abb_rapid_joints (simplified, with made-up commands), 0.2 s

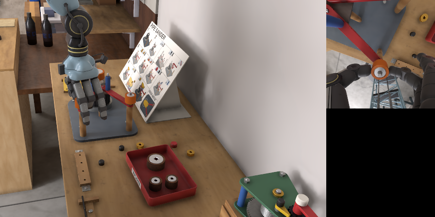R joints -17 21 -34 133 22 31 75, 503 -106 982, 0 0 -100, -34 -94 0, 36, tips 0 -32 157, 30 95 176, 0 27 160, -30 95 176. Torso joints 538. Camera -220 -833 1572, 75 43 -51, 53 -84 7
MoveAbsJ [-17.1,20.8,-34.3,133.1,22.3,31.4,75.0], v10, fine, tool0;
g_MoveTo 35.9;
Set_thumb [0.0,-32.0,157.0];
Set_index [30.3,95.0,176.0];
Set_middle [0.0,27.2,160.0];
Set_ring [-30.3,94.5,176.0];
Set_torso [537.7];

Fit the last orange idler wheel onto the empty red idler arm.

MoveAbsJ [-19.4,18.2,-36.6,132.4,19.1,34.3,77.9], v150, fine, tool0;
g_MoveTo 49.9;
Set_thumb [0.0,-39.6,159.5];
Set_index [30.3,109.5,168.0];
Set_middle [0.0,35.7,160.0];
Set_ring [-30.3,108.0,169.0];
